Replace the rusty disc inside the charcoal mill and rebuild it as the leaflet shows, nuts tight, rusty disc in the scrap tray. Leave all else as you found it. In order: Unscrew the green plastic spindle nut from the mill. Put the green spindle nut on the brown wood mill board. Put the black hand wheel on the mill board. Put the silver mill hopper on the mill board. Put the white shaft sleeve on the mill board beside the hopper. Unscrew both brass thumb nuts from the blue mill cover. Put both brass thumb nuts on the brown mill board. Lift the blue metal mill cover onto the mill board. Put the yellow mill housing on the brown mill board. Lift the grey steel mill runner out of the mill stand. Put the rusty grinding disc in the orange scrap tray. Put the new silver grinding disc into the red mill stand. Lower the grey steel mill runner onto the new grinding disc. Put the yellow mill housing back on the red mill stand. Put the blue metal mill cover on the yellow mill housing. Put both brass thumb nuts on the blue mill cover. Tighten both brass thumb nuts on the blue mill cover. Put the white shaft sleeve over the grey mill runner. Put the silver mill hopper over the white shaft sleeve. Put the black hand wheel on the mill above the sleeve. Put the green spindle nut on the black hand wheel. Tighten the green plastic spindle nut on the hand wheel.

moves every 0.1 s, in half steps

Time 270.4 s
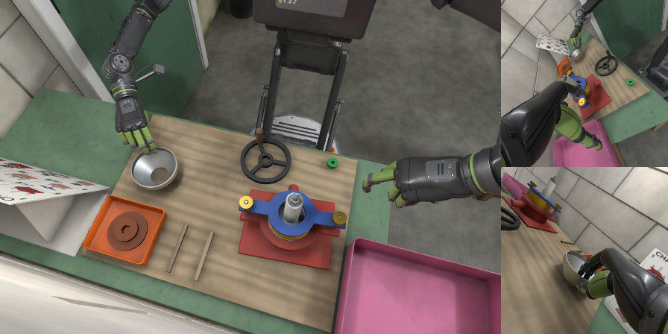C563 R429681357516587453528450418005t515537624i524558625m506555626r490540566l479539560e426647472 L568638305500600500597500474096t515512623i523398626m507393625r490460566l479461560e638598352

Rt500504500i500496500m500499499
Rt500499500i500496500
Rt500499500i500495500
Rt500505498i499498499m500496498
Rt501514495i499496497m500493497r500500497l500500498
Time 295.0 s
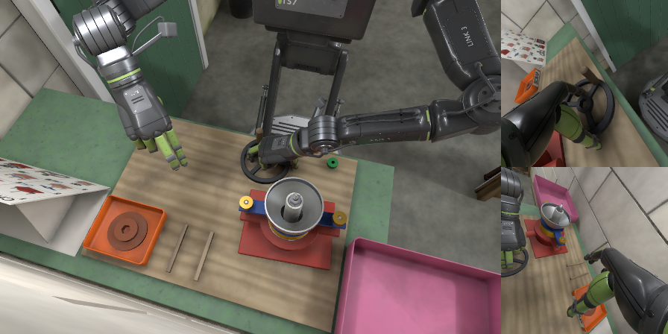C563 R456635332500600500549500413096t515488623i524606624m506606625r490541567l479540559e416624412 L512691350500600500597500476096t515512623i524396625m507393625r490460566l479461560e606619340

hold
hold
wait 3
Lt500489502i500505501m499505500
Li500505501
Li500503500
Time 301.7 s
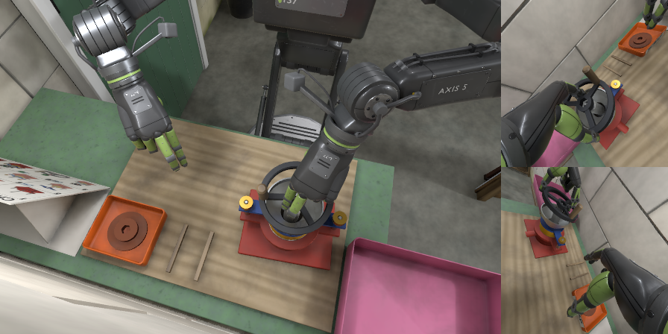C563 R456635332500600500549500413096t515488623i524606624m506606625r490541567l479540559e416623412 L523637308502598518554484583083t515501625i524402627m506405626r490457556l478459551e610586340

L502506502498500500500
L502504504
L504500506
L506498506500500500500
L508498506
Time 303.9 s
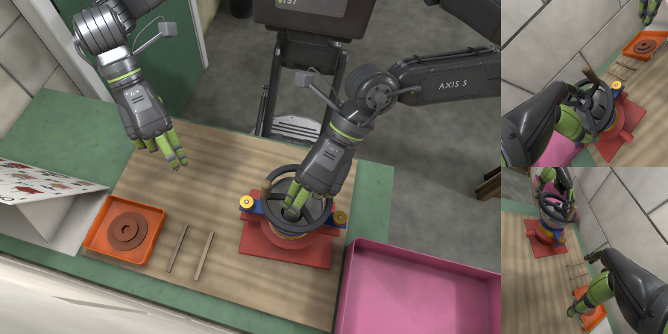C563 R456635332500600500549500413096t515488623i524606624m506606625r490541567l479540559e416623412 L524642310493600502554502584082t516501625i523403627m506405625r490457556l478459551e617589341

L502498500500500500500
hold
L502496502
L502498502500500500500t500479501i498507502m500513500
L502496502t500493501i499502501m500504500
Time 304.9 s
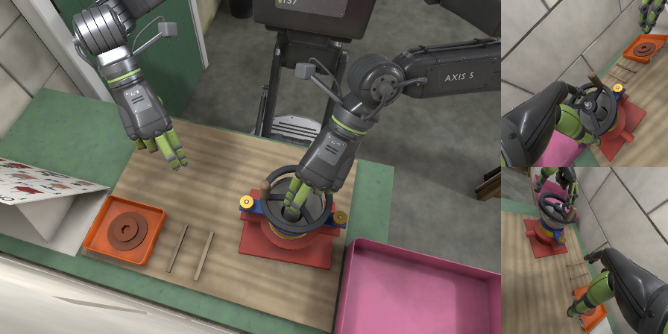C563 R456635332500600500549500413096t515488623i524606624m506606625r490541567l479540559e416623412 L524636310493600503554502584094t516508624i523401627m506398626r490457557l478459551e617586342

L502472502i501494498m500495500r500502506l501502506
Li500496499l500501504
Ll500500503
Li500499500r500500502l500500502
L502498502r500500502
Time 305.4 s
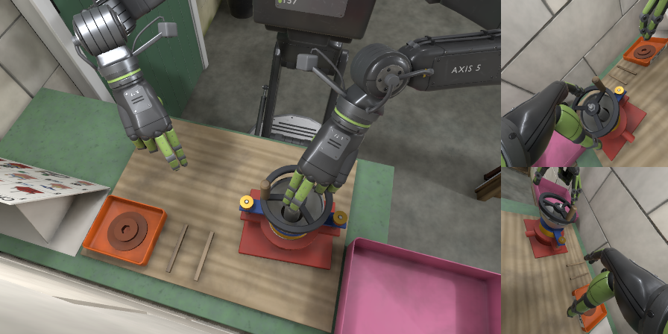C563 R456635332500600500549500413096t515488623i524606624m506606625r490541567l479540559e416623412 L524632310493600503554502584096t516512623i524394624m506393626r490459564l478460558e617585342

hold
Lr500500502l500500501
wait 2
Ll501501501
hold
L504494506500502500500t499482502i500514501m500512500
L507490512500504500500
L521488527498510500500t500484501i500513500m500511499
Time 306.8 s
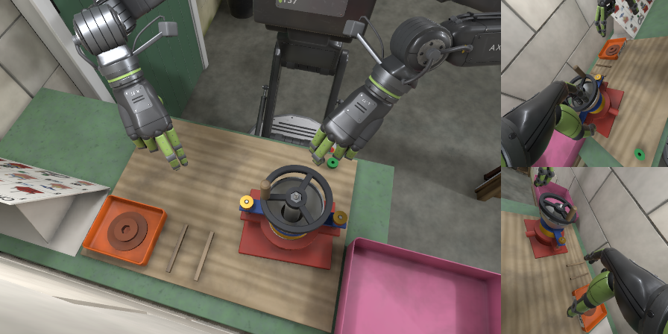C563 R456635332500600500549500413096t515488623i524606624m506606625r490541567l479540559e416623412 L538632328496600502578502562046t515484625i524424625m506421625r490459566l479461560e634586350

L545520562500538498500t500498500i500503500m500505500
L540528556498538496500t500497500m500504500
L536540552498536498500i500503499m500503499
L538556552500532498500t501488498i499507499m500507498r500500498l500499498
L534572548500526498500t500499500i500499500m500501500r500501500l500499500
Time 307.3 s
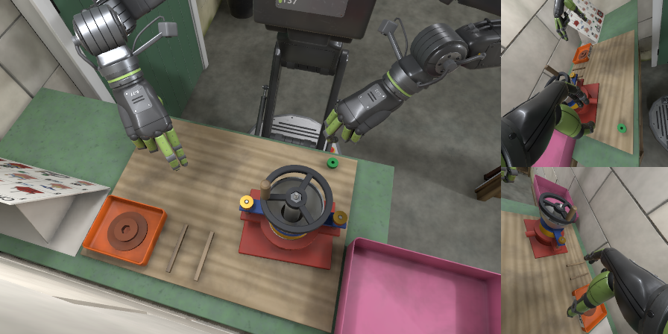C563 R456635332500600500549500413096t515488623i524606624m506606625r490541567l479540559e416623412 L549643343498600501594501534033t515476624i523430625m506428624r490459565l479461559e646593360

L526586539500522498500i500498501
L519596527500518500500r500500501l500500501
L511602517498516500500i500499500e502530502
L504598508498514500500
L500586504500512500500
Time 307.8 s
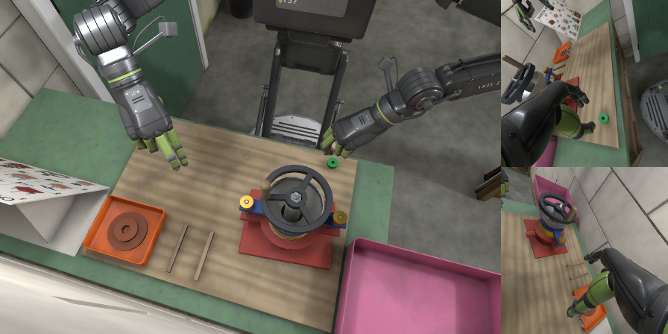C563 R456635332500600500549500413096t515488623i524606624m506606625r490541567l479540559e416623412 L552670347499600500598501519039t515480625i524426625m506426625r490460566l479460560e649602363

L500568504500508500500
L500548504
L500528502
hold
hold
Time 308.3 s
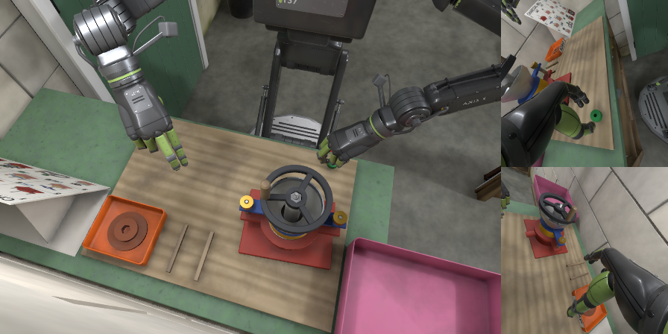C563 R456635332500600500549500413096t515488623i524606624m506606625r490541567l479540559e416623412 L552680347499600500599501517039t515480625i524426625m506426625r490460566l479460560e647607361

L500498502
hold
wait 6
L498512504
L498526504500498498500
L500536504
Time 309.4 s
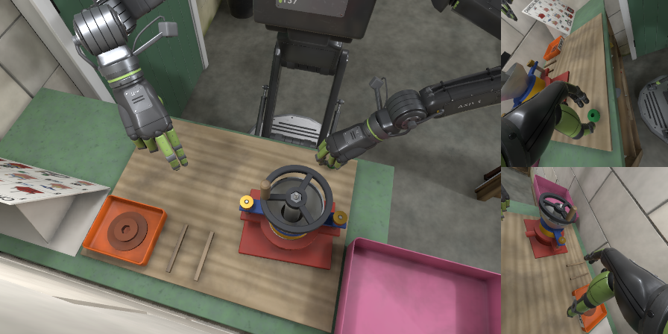C563 R456635332500600500549500413096t515488623i524606624m506606625r490541567l479540559e416623412 L552683348500600500598500518039t515480625i524426625m506426625r490460566l479460560e646609360

L500538502
L500532502
L500520502
L500508502
hold
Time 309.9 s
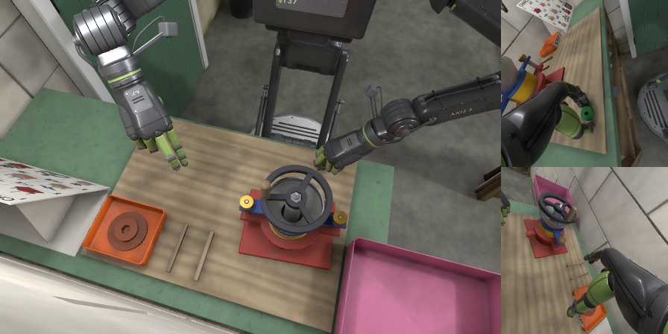C563 R456635332500600500549500413096t515488623i524606624m506606625r490541567l479540559e416623412 L552690348500600500598500518039t515480625i524426625m506426625r490460566l479460560e644612359

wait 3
Lt500494500i500505500m500505500
hold
Lt500494500i500505500m500505500
Lt500495500i500505500m500505500
Lt500495500i500505500m500505500
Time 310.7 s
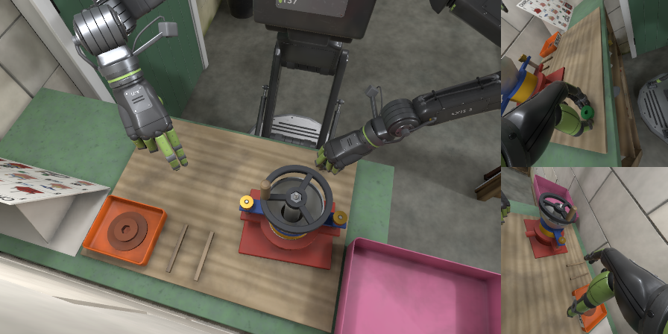C563 R456635332500600500549500413096t515488623i524606624m506606625r490541567l479540559e416623412 L552690348500600500598500518025t515473625i524433625m506433625r490460566l479460560e644612359

Lt500495500i500505500m500505500
Lt500500499i501500500m500505500
L502500502t500497499i500502499m500501499
Lt501491498i499504499m500503499r500500499l500500499
Lt501485496i499506498m500504497r500500497l500500497
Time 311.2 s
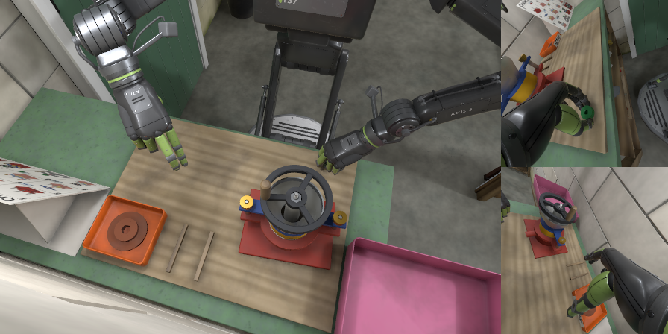C563 R456635332500600500549500413096t515488623i524606624m506606625r490541567l479540559e416623412 L552690348500600500598500518021t515472624i524434625m506436625r490460565l479460559e644612359

L500498502t501488497i499505499m500504498l501500497
Lr500500497
Li499506499m500505499r500500497l501499498
Ll500500498
Li499507498r500500497l500500498
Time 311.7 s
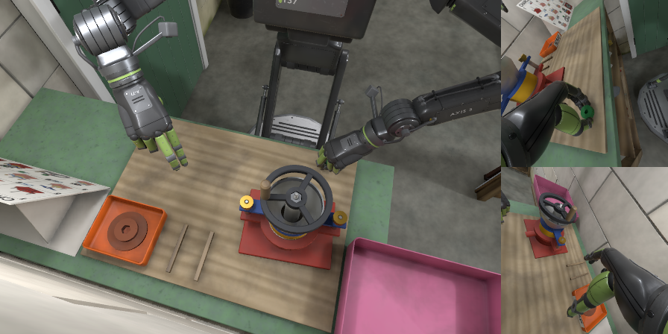C563 R456635332500600500549500413096t515488623i524606624m506606625r490541567l479540559e416623412 L552690348500600500598500518021t515471624i524434626m506436625r491460561l479460555e644612359

L500490502t501489497m500505498r500500497l500500498
L500478502500498500500l500499498
L500454502498492500500t501488497r499499498l500499498e508476502
L502430502498486500500m500505498r499499498l500499498e514470509
L502408502500482500500t501487496i499507498
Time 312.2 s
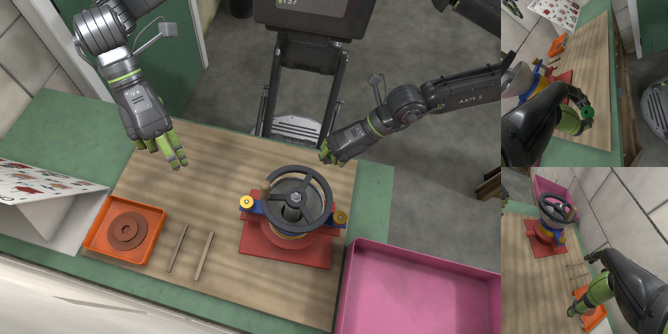C563 R456635332500600500549500413096t515488623i524606624m506606625r490541567l479540559e416624412 L552678348500600500597500525020t515471624i524435625m506436625r490459557l478459552e646608361

L500396502500478500500t501486496m500506497r500499499
L498390498500476500500l500499499
L494388492500474500500r500498499
L487392483500472498500
L477396473500470498500e469454469
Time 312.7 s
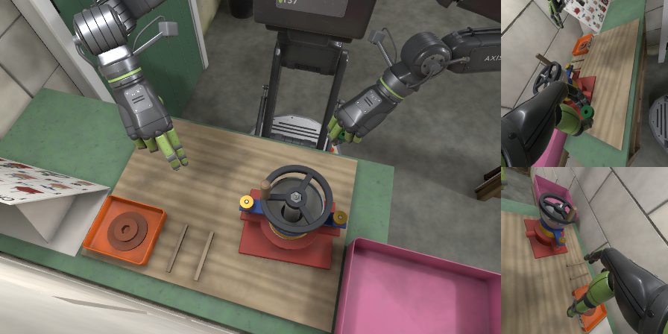C563 R456635332500600500549500413096t515488623i524606624m506606625r490541567l479540559e416623412 L550649345500600500588500547020t515471624i524435625m506436625r490457556l478458551e648599362

L474412465500466500500e465454466
L474434465500464500500
L477456471500462500500
L479466473498462500500
L479476473500462500500
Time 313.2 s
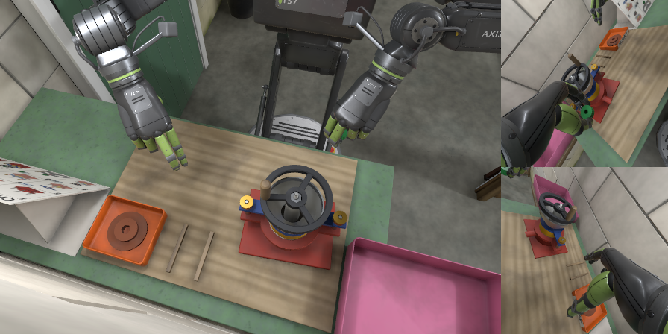C563 R456635332500600500549500413096t515488623i524606624m506606625r490541567l479540559e416624412 L543635336500600500567500574020t515471624i524435625m506436625r490457556l478458551e638590353

L477478471500462500500
L477480469498462500500
L475482469498460500500
L475486469498460500500
L473488467498462500500
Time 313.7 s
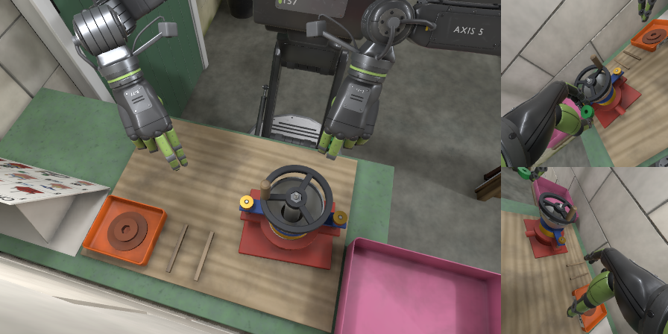C563 R456635332500600500549500413096t515488623i524606624m506606625r490541567l479540559e416624412 L536631327500600500536500593020t515471624i524435625m506436625r490457556l478458551e624585345

L474490463500462500500e439482477
L472492461500462500500e437484479
L470494461498462500500e435488481
L470498461498462500500e435494483
L470496459498460500500e433492487
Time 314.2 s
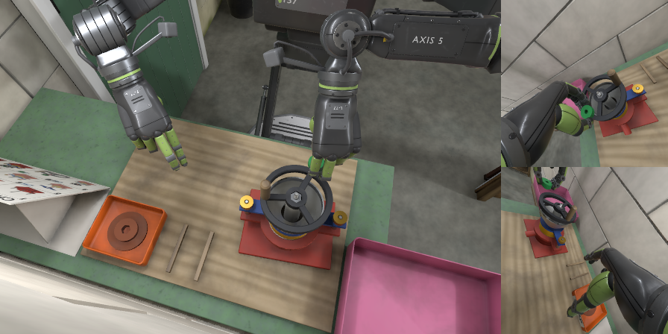C563 R456635332500600500549500413096t515488623i524606624m506606625r490541567l479540559e416623412 L528630316500600500500500600020t515471624i524435625m506436625r490457556l478458551e607581340

L470496459500460500500
L470496459500464500500
L472498463498466500500
L479500471498470500500
L489500481498478502500
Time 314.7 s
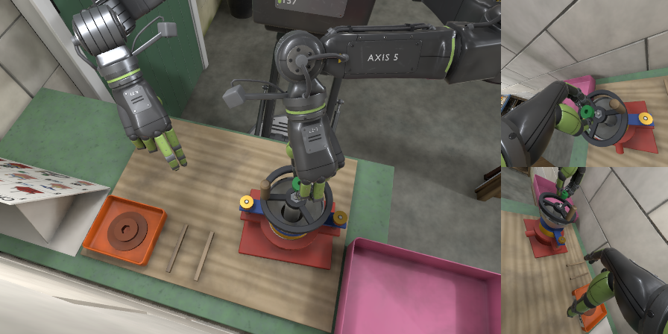C563 R456635332500600500549500413096t515488623i524606624m506606625r490541567l479540559e416623412 L521630306501600500469500595020t515471624i524435625m506436625r490457556l478458551e590581338

L494504490498488502500
L498512494
L500514498
hold
L502500500
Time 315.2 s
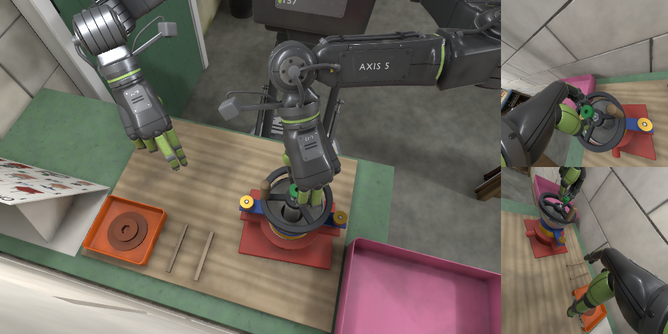C563 R456635332500600500549500413096t515488623i524606624m506606625r490541567l479540559e416623412 L520632304500600500466500594020t515471624i524435625m506436625r490457556l478458551e587583337

Lt502486496i499508498m499506498
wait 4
L504498502
hold
hold
L504498502
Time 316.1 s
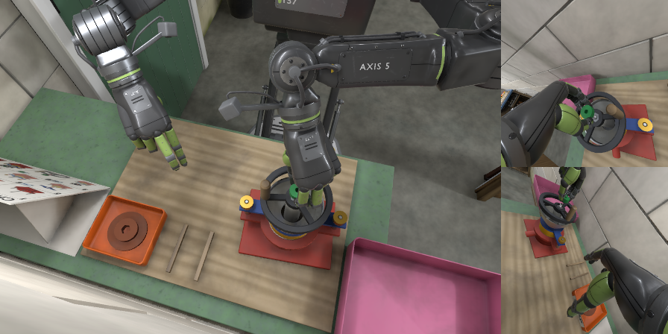C563 R456635332500600500549500413096t515488623i524606624m506606625r490541567l479540559e416623412 L520632304500600500466500594020t515470624i524435625m505437625r490457556l478458551e588583337

L506502504
L506506506
L506506508
L506506508
L506508506500508500500
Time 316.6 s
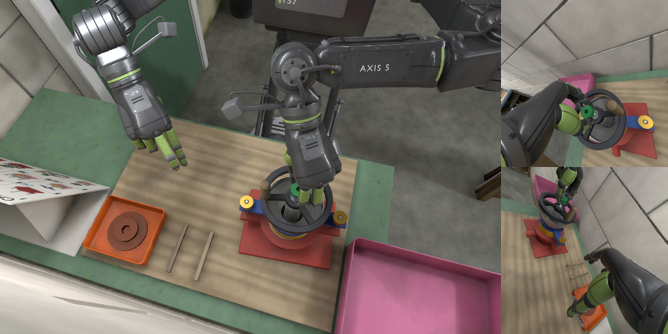C563 R456635332500600500549500413096t515488623i524606624m506606625r490541567l479540559e416623412 L521634306500600500467500594020t515470624i524435625m505437625r490457556l478458551e588584337

L504510504500522500500
L504508502500534500500e528498501
L504508502502538500500e532500501
L504510502502538500500m500505499
L502510500502538500500
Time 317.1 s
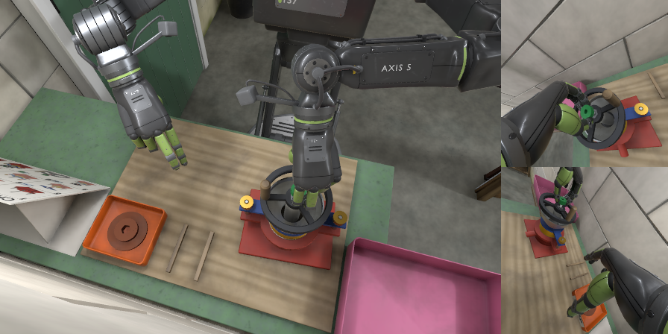C563 R456635333500600499549499413096t515488623i524606624m506606625r490541567l479540559e416623412 L521636306500600499497501600020t515470624i524435625m505437625r490457556l478458551e596584337

L502498502500486500500
hold
hold
hold
hold
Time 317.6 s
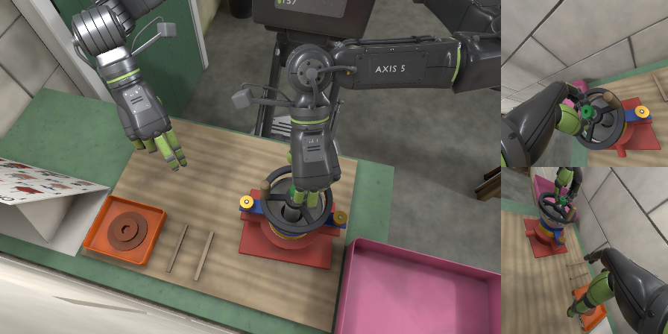C563 R456635332500600500549500413096t515488623i524606624m506606625r490541567l479540559e416623412 L521635306500600499487501599020t515470624i524434625m505437625r490457556l478458551e594584337

L504498502
L504498502500498500500
L502496502500494500500
L502496502500490500500
L502494502500486500500
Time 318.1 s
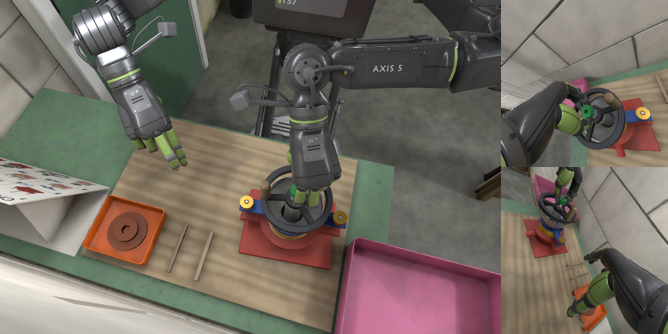C563 R456635332500600500549500413096t515488623i524606624m506606625r490541567l479540559e416623412 L521635306500600500482500598020t515470624i524434625m505437625r490457556l478458551e593584337

L504492500500484500500
L502492500500482500500e482492501
L502492502500482500500t501487497i498509497e480492501
L502492502500482500500e482494501
L502492502498486500500
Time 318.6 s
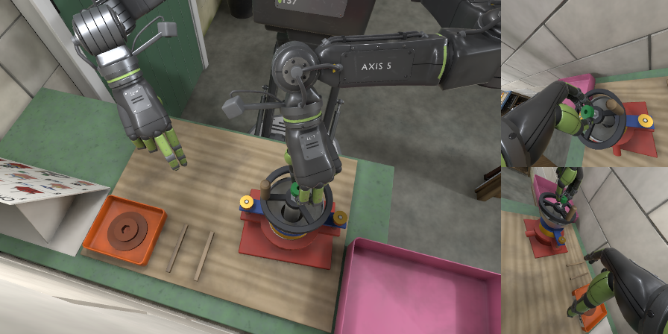C563 R456635332500600500549500413096t515488623i524606624m506606625r490541567l479540559e416623412 L521634306500600500466500594020t515471624i524435625m505437625r490457556l478458551e589583337

L504494500498488500500
L504496502500492500500
L502498502500494500500
L502498502500496500500
hold
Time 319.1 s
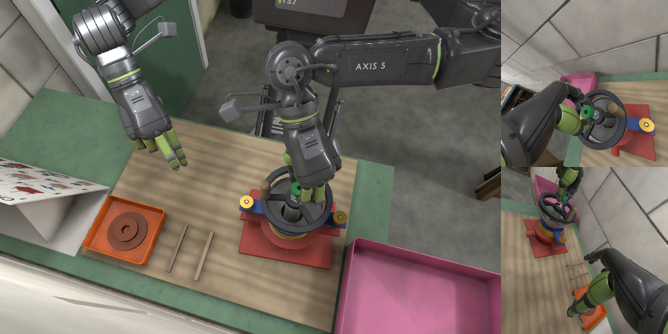C563 R456635332500600500549500413096t515488623i524606624m506606625r490541567l479540559e416623412 L521633306501600499461501592020t515471624i524435625m505437625r490457556l478458551e587582337

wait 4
L504500502
L502504502
L502508502500502502500
L502510502500516502500
L502510500500530500500
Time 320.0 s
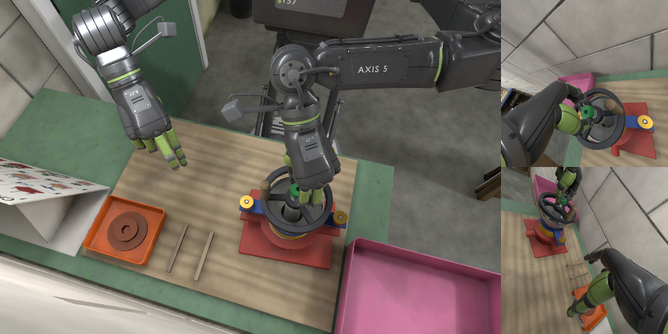C563 R456635332500600500549500413096t515488623i524606624m506606625r490541567l479540559e416623412 L520635306500600499468501595020t515471624i524435625m505437625r490457556l478458551e588584337

L502506500500536500500
L504506502500536500500t500487496m501505498
L504504502500538500500
L504504504500538500500
L504504504500538500500e534502504
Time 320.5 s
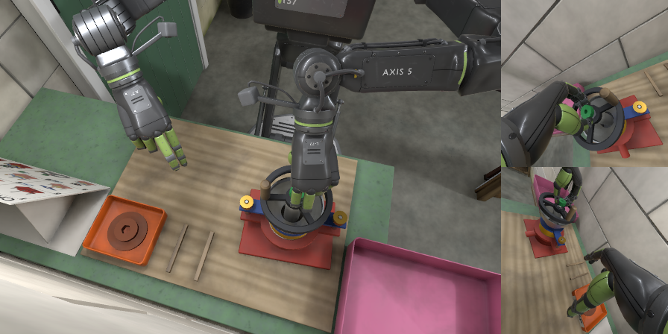C563 R456635332500600500549500413096t515488623i524606624m506606625r490541567l479540559e416623412 L520637305500600499502501600020t515470624i524434625m506436625r490457556l478458551e597585337

L504506504500536500500
L504506504502536500500
L504502504502534500500
L504500504500524502500
hold
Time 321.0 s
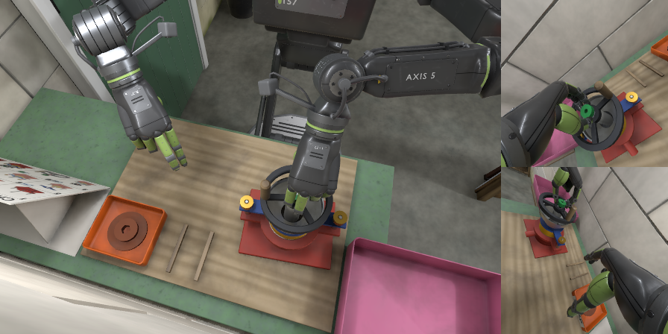C563 R456635332500600500549500413096t515488623i524606624m506606625r490541567l479540559e416624412 L521638305499600499529501596020t515469624i524433625m506436625r490457556l478458551e605587338

L504502504
hold
hold
L502498502500500500500
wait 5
Lt500489497m499507497
hold
Lt500492498i499507498m500505498
Lt500498500i500502500m501501500
Lt500501500i500499500m501498500
Lt500503500i500496500m500496500
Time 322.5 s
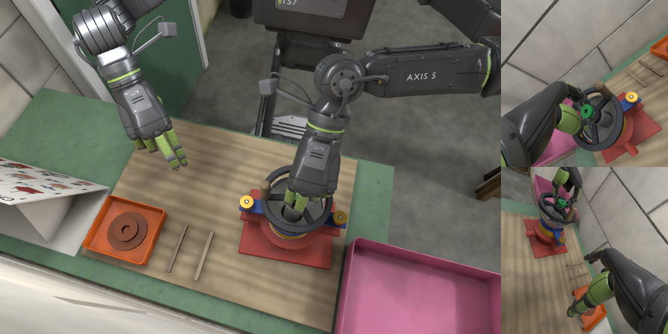C563 R456635332500600500549500413096t515488623i524606624m506606625r490541567l479540559e416624412 L520638305500600499529501596022t515470624i524433626m506435625r490457556l478458551e605587338

L502498502t500506500i500495500m500493500
Lt500510500i500490500m500489500r500501502l500500503
Li500495500m500492500r500502506l501502505
Lm500496500r500501505l501503506
Lr500503504l500502503
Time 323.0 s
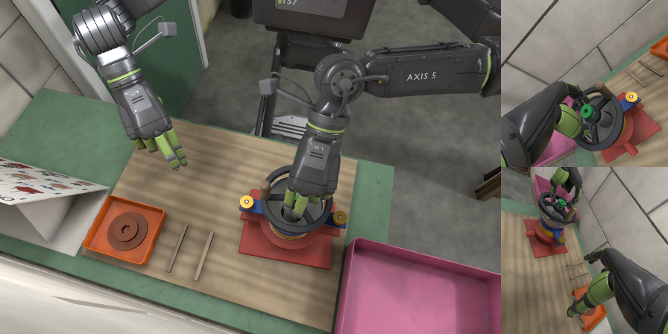C563 R456635332500600500549500413096t515488623i524606624m506606625r490541567l479540559e416624412 L520638305499600499529501596041t514480624i524424626m506424625r490459561l479460556e605587338

Lr500502503l500500502
L510498504r500501503l500500502
L541498514502500500500r500500502l501501502
L557496521r500500502l501501502
L515496517r500499502
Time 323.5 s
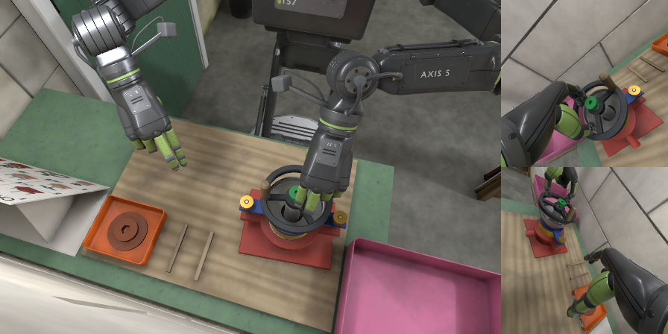C563 R456635332500600500549500413096t515488623i524606624m506606625r490541567l479540559e416624412 L527638307499600499529501596043t514481624i524422626m506424625r490461565l479461559e612587340

L457498514i499503499l500500501
L427498525
L425498531500502500500i501506499e430490489
L452498490i501508500m501504500
L486496449i501502500m501508499
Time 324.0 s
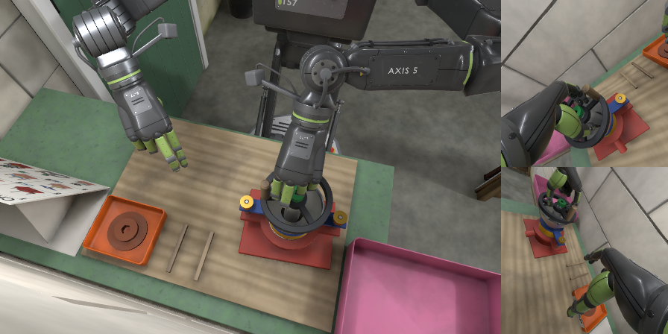C563 R456635332500600500549500413096t515488623i524606624m506606625r490541567l479540559e416624412 L514638308500600499529501596042t514481624i523426625m506423626r490460566l479461560e599586337

L524498453i500499501m500502500
L545500476
L549498482
L547498488
L547498522500500500500e548494512
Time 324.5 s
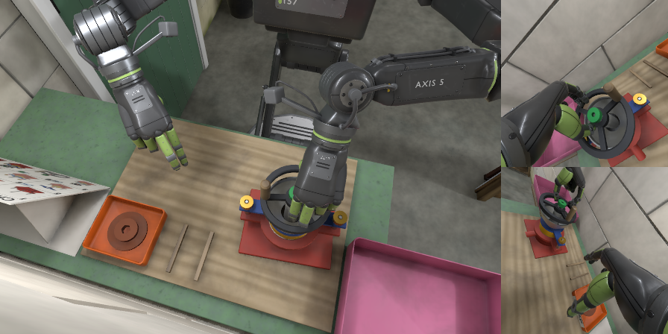C563 R456635332500600500549500413096t515488623i524606624m506606625r490541567l479540559e416624412 L524638300499600499529501596042t515482624i523425626m506425625r490460566l479461560e607588339

L540498556
L496496546
L449498524
L427500525
L427500529i502505499
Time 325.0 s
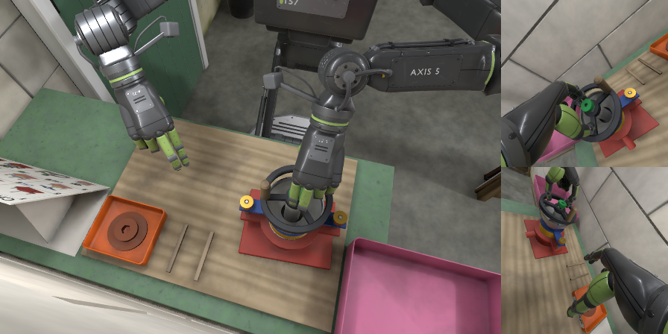C563 R457635332500600500549500413096t515488623i524606624m506606625r490541567l479540559e416624412 L521637308500600499528501596046t515481624i523420626m506422626r490460566l479461560e604587338

L452500490i501506499
L488498449m501507498e482502497
L524496453i500499500m500502499
L545498476i500499500
L549500484m500499500
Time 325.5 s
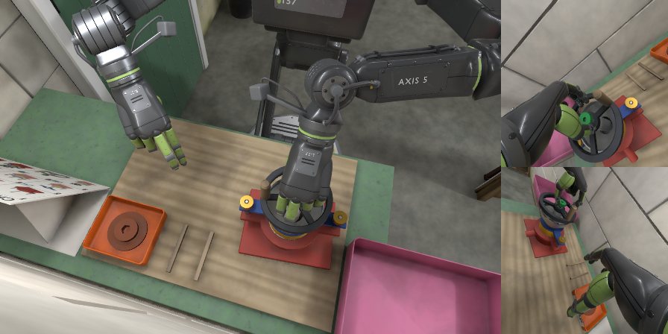C563 R456635333500600500549499413096t515488623i524606624m506606625r490541567l479540559e416624412 L518638302500600500529500596043t517483624i524425625m506426625r490460566l479461560e603587338

L547498488
L549498522
L540500554
L496498546
L449496526e446492488
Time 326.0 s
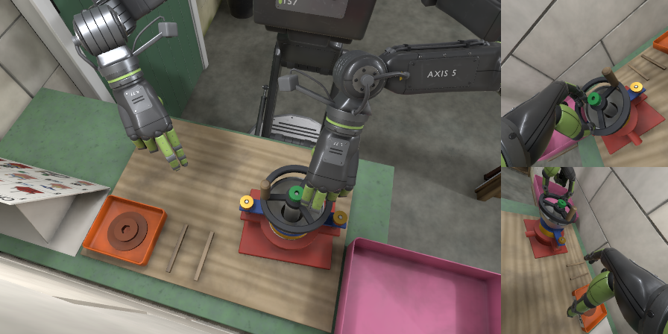C563 R456635332500600500549500413096t515488623i524606624m506606625r490541567l479540559e416624412 L527638308499600499529501596042t515482624i524424625m506425625r490460566l479461560e611588340

L427498525e429490485
L427498529i502505500e432492489
L454500490i501506500e456498494
L488498449i500502500m500507499e486506497
L524496453i499500500m500502500
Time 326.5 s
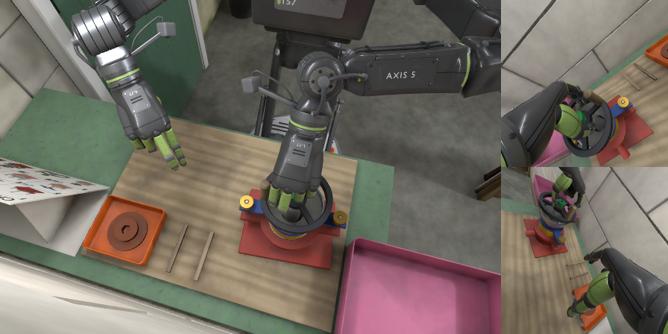C563 R455635333500600499549499413096t515488623i524606624m506606625r490541567l479540559e415624412 L514638305500600499529500596041t515481624i524426625m506425625r490460566l479461560e599586337

L545500476
L549498484i500499500m500499500
L549498488
L549498522
L540500554
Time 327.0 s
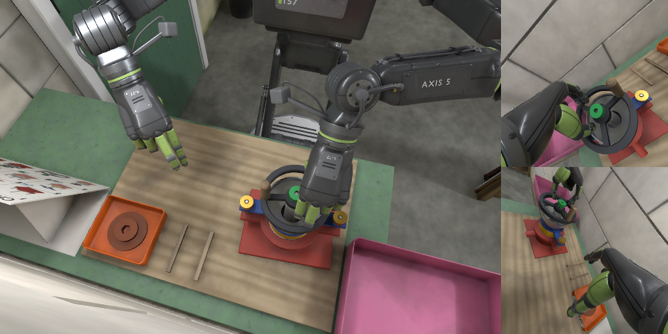C563 R456635332500600500549500413096t515488623i524606624m506606625r490541567l479540559e416624412 L526638303500600500529500596042t515482624i524425625m506425625r490460566l479461560e610588339

L496498546
L449496526e448492488
L427498525e427490485
L427500529i502506499e432490489
L454500490i500506499m501504500
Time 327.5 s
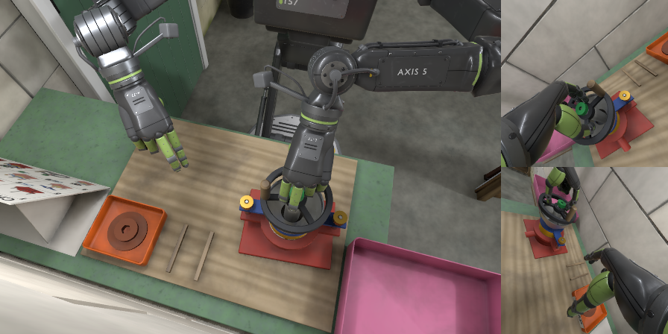C563 R456635332500600500549500413096t515488623i524606624m506606625r490541567l479540559e416624412 L517638310500600499529501596045t515481624i524424625m506419626r490460566l479461560e601586338

L488496449i500501500m501507499
L524496453m500502500
L545500476
L549500484
L549498488
